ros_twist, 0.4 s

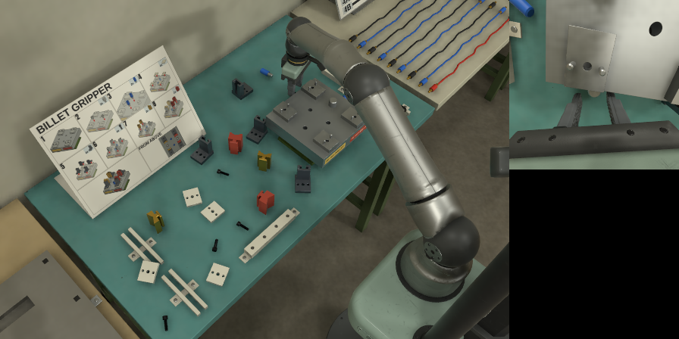R 683 -219 71, 0 0 -100, -26 97 0, 38. Base. Camera -17 663 1251, 40 -40 -82, -71 -71 0

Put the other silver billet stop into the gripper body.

twist: {linear: {x: -0.001, y: 0.001, z: -0.009}, angular: {x: 0.00, y: 0.00, z: 0.00}}
gripper: {position: 0.038}
cmd_vel: {linear: {x: 0.000, y: 0.000}, angular: {z: 0.000}}
